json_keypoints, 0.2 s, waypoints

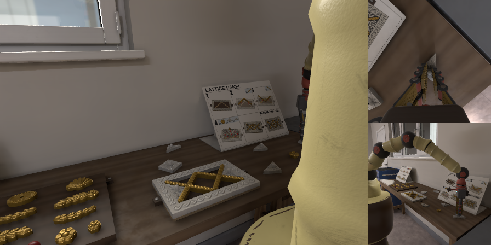R 539 -515 841, 1 0 -100, -67 -75 0, 11. Base. Camera -51 256 1160, 91 -32 -27, -35 -94 -5
{"arm": {"points": [538.2, -515.1, 961.0, 549.1, -503.8, 841.0, 528.6, -526.9, 840.9]}, "base": [0.0, 0.0, 0.000]}

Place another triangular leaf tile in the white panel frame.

{"arm": {"points": [534.7, -503.8, 988.9, 542.0, -496.5, 868.9, 528.5, -511.3, 868.9]}, "base": [0.0, 0.1, 0.000]}
